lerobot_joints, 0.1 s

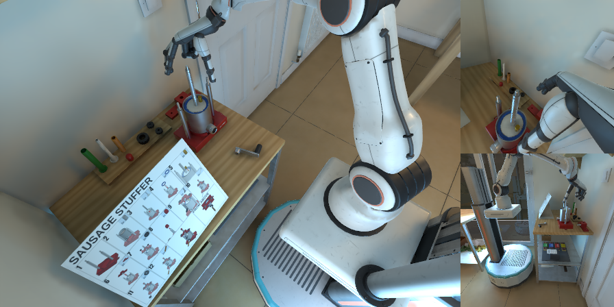R joints 19 33 83 32 64 -80, 728 -52 1022, -10 31 -94, 92 39 3, 136, tips 22 -15 175, 34 149 177, 9 149 178, -14 57 94, -31 56 85. Torso joints 535. Base. Camera 157 374 1614, 36 -37 -86, -77 -63 -5
{"j1.pos": 19.4, "j2.pos": 32.9, "j3.pos": 82.8, "j4.pos": 31.7, "j5.pos": 64.1, "j6.pos": -80.0, "grip.pos": 100, "thumb_x.pos": 21.9, "thumb_y.pos": -15.4, "thumb_z.pos": 175.3, "index_x.pos": 33.6, "index_y.pos": 148.7, "index_z.pos": 176.8, "middle_x.pos": 9.0, "middle_y.pos": 149.3, "middle_z.pos": 177.9, "ring_x.pos": -13.9, "ring_y.pos": 57.0, "ring_z.pos": 93.5, "little_x.pos": -30.5, "little_y.pos": 55.8, "little_z.pos": 84.7, "t1.pos": 535.4, "forward.pos": 0.0, "left.pos": 0.0, "turn_left.pos": 0.0}

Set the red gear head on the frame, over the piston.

{"j1.pos": 19.4, "j2.pos": 34.0, "j3.pos": 79.7, "j4.pos": 23.9, "j5.pos": 66.8, "j6.pos": -69.9, "grip.pos": 89, "thumb_x.pos": 20.9, "thumb_y.pos": -2.3, "thumb_z.pos": 176.2, "index_x.pos": 33.6, "index_y.pos": 134.7, "index_z.pos": 177.8, "middle_x.pos": 9.0, "middle_y.pos": 137.3, "middle_z.pos": 177.8, "ring_x.pos": -13.9, "ring_y.pos": 57.1, "ring_z.pos": 93.5, "little_x.pos": -30.3, "little_y.pos": 55.9, "little_z.pos": 84.8, "t1.pos": 535.4, "forward.pos": 0.1, "left.pos": 0.0, "turn_left.pos": 0.0}
